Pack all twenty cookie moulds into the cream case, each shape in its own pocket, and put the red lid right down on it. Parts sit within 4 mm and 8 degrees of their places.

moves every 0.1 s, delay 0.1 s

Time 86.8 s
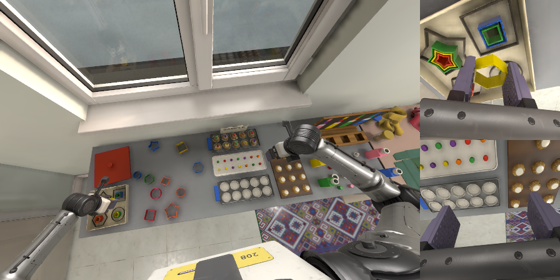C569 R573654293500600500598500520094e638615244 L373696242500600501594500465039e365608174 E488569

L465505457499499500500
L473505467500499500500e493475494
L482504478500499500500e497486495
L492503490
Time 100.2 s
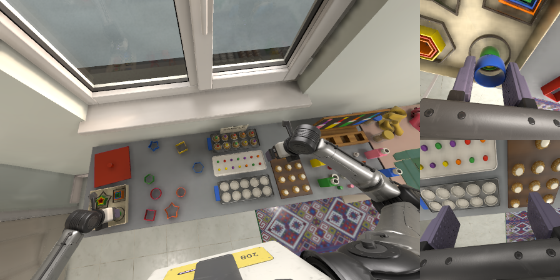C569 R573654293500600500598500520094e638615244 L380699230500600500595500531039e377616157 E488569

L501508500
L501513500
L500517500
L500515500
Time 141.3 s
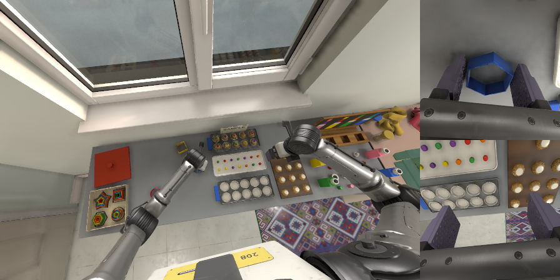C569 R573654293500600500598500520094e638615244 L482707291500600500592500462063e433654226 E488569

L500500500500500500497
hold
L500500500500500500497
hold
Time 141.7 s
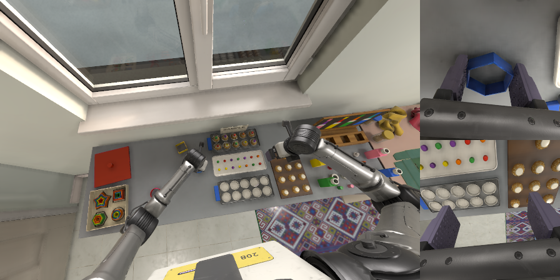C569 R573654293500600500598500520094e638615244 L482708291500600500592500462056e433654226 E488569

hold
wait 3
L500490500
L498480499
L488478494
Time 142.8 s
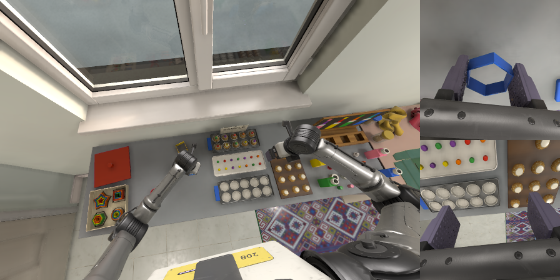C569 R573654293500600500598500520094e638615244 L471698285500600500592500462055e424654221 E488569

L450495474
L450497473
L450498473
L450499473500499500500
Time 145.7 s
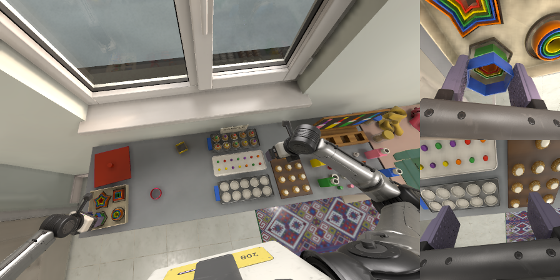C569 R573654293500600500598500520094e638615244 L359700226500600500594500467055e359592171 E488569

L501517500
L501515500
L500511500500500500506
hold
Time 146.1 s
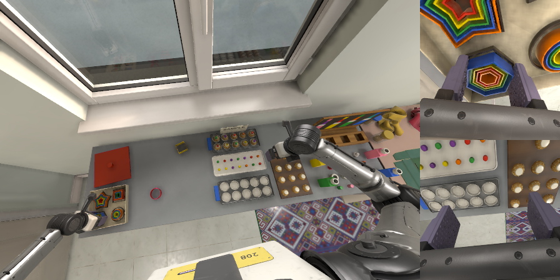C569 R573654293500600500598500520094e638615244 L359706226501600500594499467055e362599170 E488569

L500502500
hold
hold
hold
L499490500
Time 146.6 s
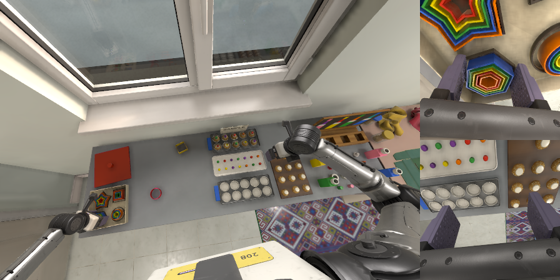C569 R573654293500600500598500520094e638615244 L359707226501600500594499467062e363601170 E488569

L501480502500499500505
L510477511500497500500
L522482521500495500500
L534488532501494500500
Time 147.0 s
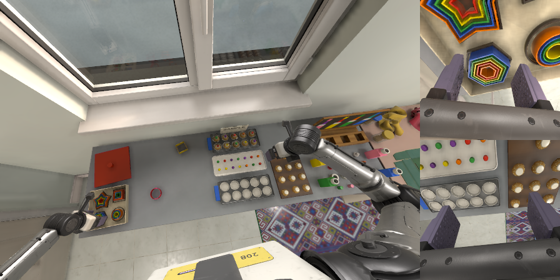C569 R573654293500600500598500520094e638615244 L360700228500600500595500469067e361595171 E488569

L540492538501493500500
L542495540501492500500
L542496541501491500500
L543498541501490500500
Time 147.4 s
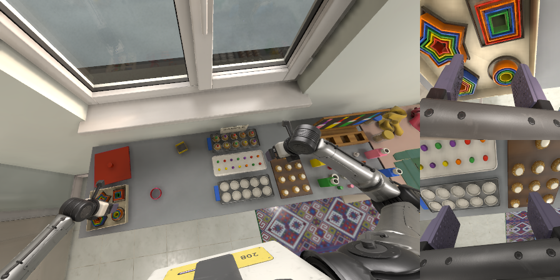C569 R573654293500600500598500520094e638615244 L375696242500600501598500478067e364606173 E488569

L543499542502489500500
L543500541502489500500
L543500541502489500500
L543500541501489500500
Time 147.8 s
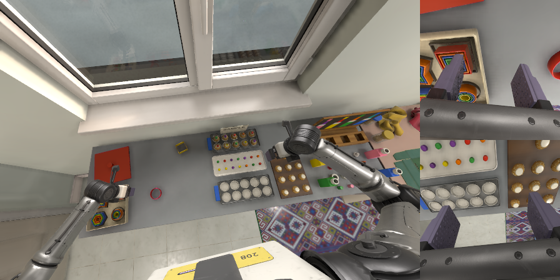C569 R573654293500600500598500520094e638615244 L391696257500600503600501491067e374624182 E488569

L542501541501488500500
L542501541502488500500
L542502540502489500500
L543502541502489500500
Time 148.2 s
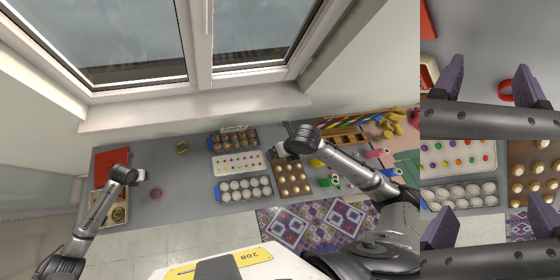C569 R573654293500600500598500520094e638615244 L411696276499600505599501510067e387639197 E488569

L542502541501489501500
L543502541501489501500
L542503541502489500500
L542504540502490500500
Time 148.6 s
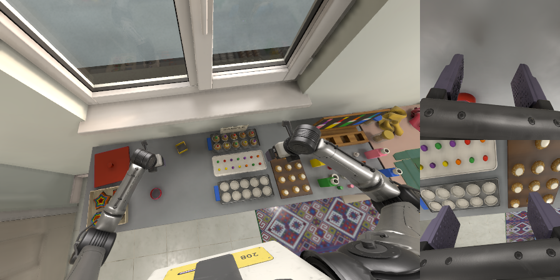C569 R573654293500600500598500520094e638615244 L428697293497600506597501526067e403648213 E488569

L542504540502491500500
L542504540502492500500
L539504538501492500500
L530504529501493500500
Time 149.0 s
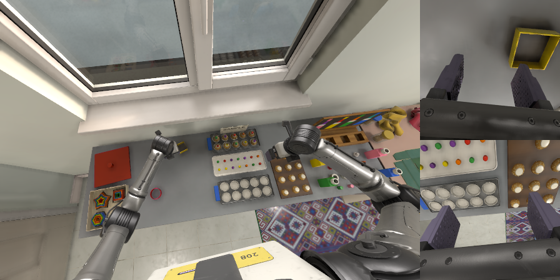C569 R573654293500600500598500520094e638615244 L444698308496600508593500538067e420650229 E488569

L520503519501494500500
L509502508
hold
hold
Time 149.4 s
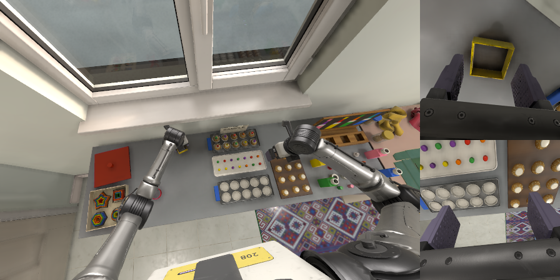C568 R573654293500600500598500520094e638615244 L455700319495599509589500546067e430648238 E488569

hold
hold
L500507500
L499513500
L499516499
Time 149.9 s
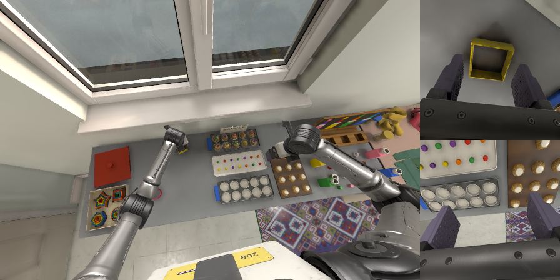C569 R573654293500600500598500520094e638615244 L455702319495599509589500546067e430648238 E488569

L500515500500500500487
L500510500
L500505500
hold
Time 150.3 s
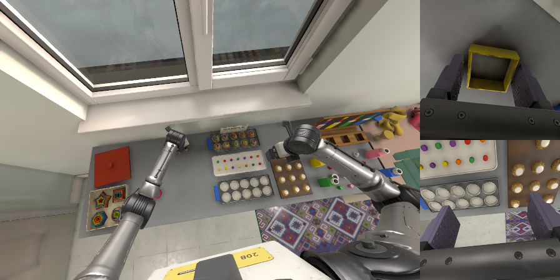C569 R573654293500600500598500520094e638615244 L455707319495599509589500546067e431649238 E488569

hold
hold
hold
hold
L500489500
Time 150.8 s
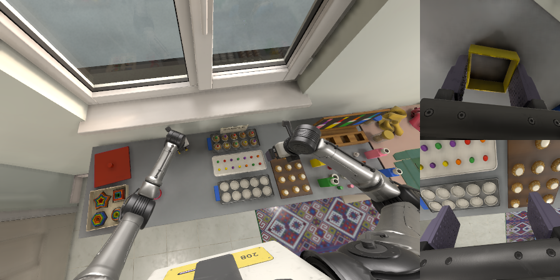C569 R573654293500600500598500520094e638615244 L455707319495599509589500546056e431649238 E488569

L499479499
L490477492500501500500
L480481483500502500500
L468487473500503500500
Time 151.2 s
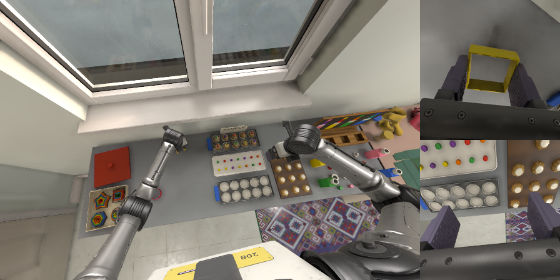C568 R573654293500600500598500520094e638615244 L454700318495599509589500546056e429649236 E488569

L461490467500503500500
L457494464500504500500
L457496463500504500500
L458498463499505500500
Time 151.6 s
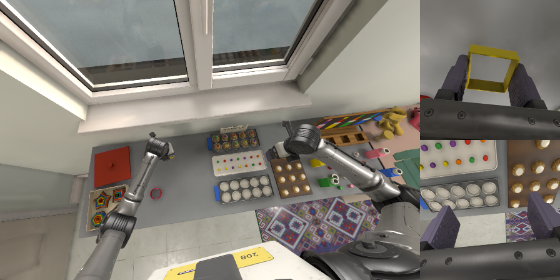C569 R573654293500600500598500520094e638615244 L437696303496599510591500541056e415650223 E488569

L458498464499505500500
L457499464500505500500e463487462
L457500464500505500500e464483462
L457501463500505500500e466481462
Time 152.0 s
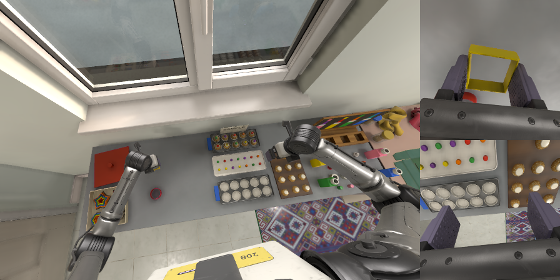C569 R573654293500600500598500520094e638615244 L419695288497599510594500534056e400647207 E488569

L457501464500505500500
L457502464500505500500
L457502464499504500500
L458503464499504500500
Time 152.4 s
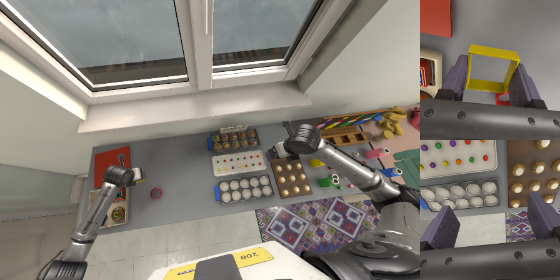C569 R573654293500600500598500520094e638615244 L403695275497599510596500528056e387639191 E488569

L458503464500504500500
L459504464500504500500
L461505466500504500500
L470505475500503500500
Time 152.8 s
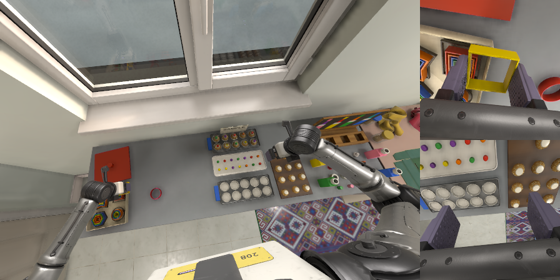C569 R573654293500600500598500520094e638615244 L384697258498600510598500522056e377627178 E488569

L481504484500503501500
L491502493
hold
hold
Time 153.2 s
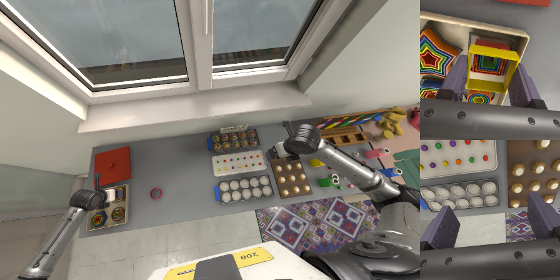C569 R573654293500600500598500520094e638615244 L377698252498599510598500518056e373620173 E488569

hold
L501504500
L501509500500499499500
L500514500
L500517500
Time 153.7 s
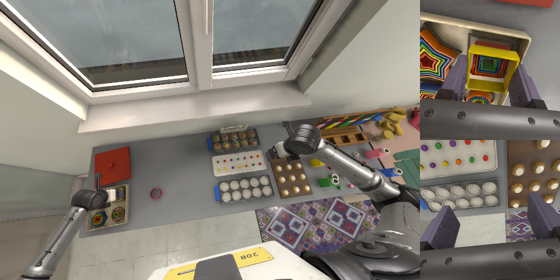C569 R573654293500600500598500520094e638615244 L377701252498599510598500519056e373621173 E488569

L500515500
L500511500500500500504
L500506500
hold
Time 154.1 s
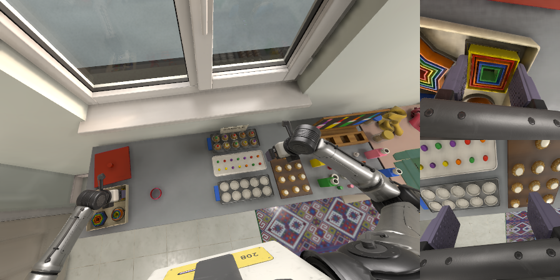C569 R573654293500600500598500520094e638615244 L377706252498599510598500519056e376624174 E488569

hold
hold
hold
L500490500
L501480500
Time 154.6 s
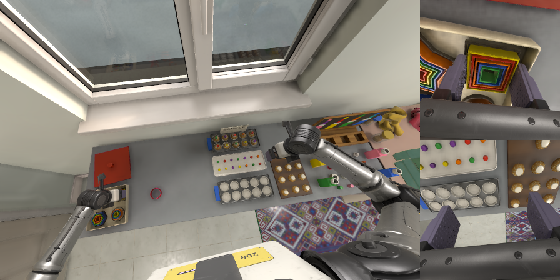C569 R573654293500600500598500520094e638615244 L377706252498599510598500519060e376625174 E488569

L504475500
L510478500499501500507
L526484501498501500500
L542491502498501499500
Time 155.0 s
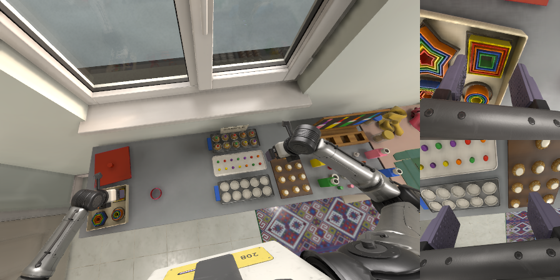C569 R573654293500600500598500520094e638615244 L379698252498600510598500519060e373620173 E488569

L552498503497501499500
L554502502497501499500
L554504503497502500500
L554506502497502500500
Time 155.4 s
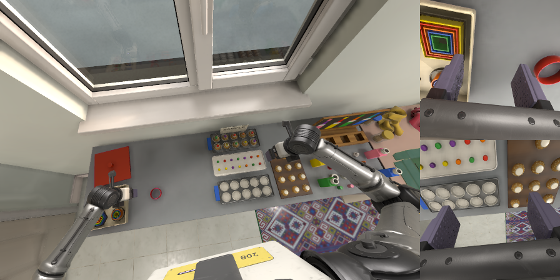C569 R573654293500600500598500520094e638615244 L398696253499600506598500518067e378627175 E488569

L553508503497501499500
L548509502497501499500
L536509501
L523507501498501499500
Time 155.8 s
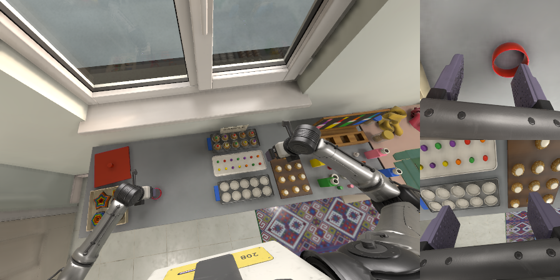C569 R573654293500600500598500520094e638615244 L419699254500600502599500516067e388638179 E488569

L511504500
hold
hold
hold
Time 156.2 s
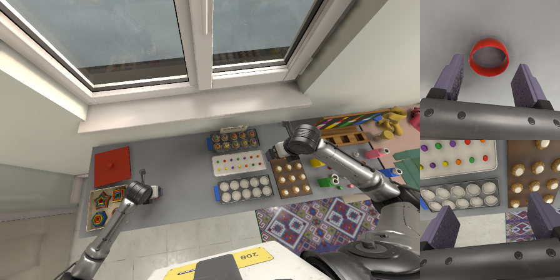C569 R573654293500600500598500520094e638615244 L426701254500600500599500515067e392642181 E488569

hold
L499506500
L499513500
L500516500
L500515500501500501487
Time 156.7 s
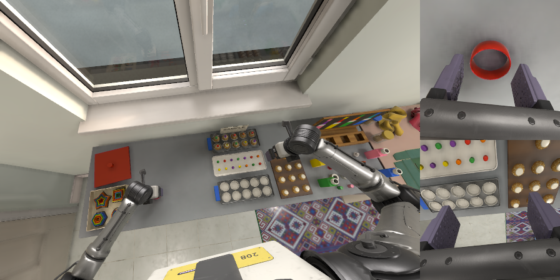C569 R573654293500600500598500520094e638615244 L425703254500600500599500515067e393642181 E488569

L500510500
L500505500500500500500
hold
hold
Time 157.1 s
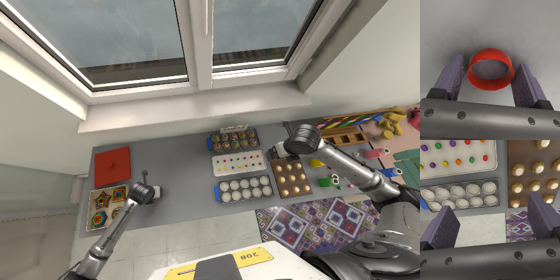C569 R573654293500600500598500520094e638615244 L425708254500600500599500515064e394643181 E488569

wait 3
L500500500
hold
hold
L500490500
L499480499
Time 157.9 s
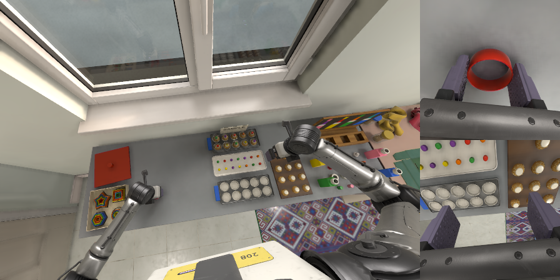C569 R573654293500600500598500520094e638615244 L425708254500600500599500515055e394643181 E488569

L490475495
L479478489
L467483482
L458489477
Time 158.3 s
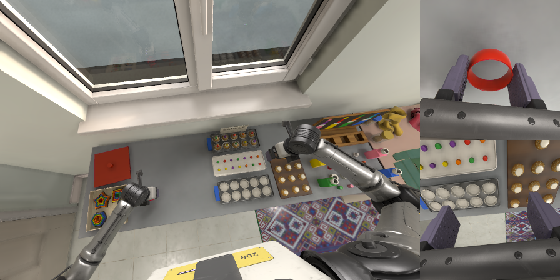C568 R573654293500600500598500520094e638615244 L421699252500600500599500515055e389639178 E488569

L454494474
L453497475
L453500475
L454502475
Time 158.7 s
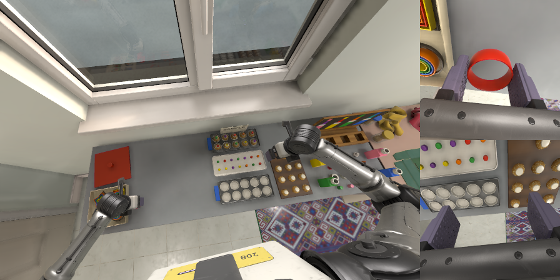C569 R573654293500600500598500520094e638615244 L404696242500600500599500515055e377624169 E488569

L456505476
L459507478
L469506483
L480505489
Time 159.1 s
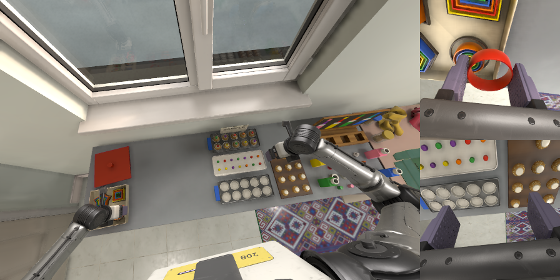C569 R573654293500600500598500520094e638615244 L387697234500600500599500515055e369609164 E488569

L491503495
hold
hold
hold
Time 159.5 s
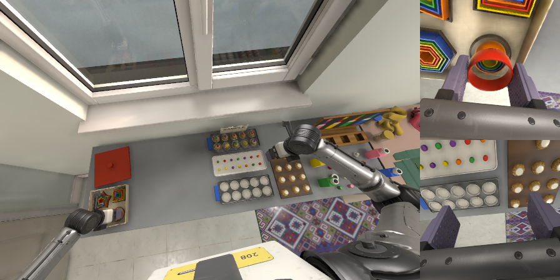C569 R573654293500600500598500520094e638615244 L380699230500600500599500515055e368606163 E488569

L500504500
L501509499
L501514499
L501516500
L500515500
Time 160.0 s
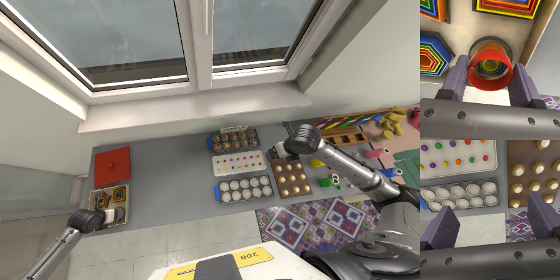C569 R573654293500600500598500520094e638615244 L380702229500600500599500515055e369609163 E488569

L500512500500500500507
hold
hold
hold
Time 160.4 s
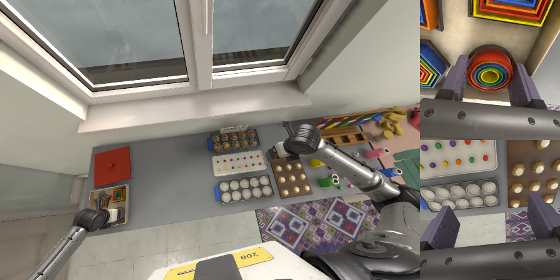C569 R573654293500600500598500520094e638615244 L380707229500600500599500515056e371613163 E488569

hold
hold
hold
hold
L500490500
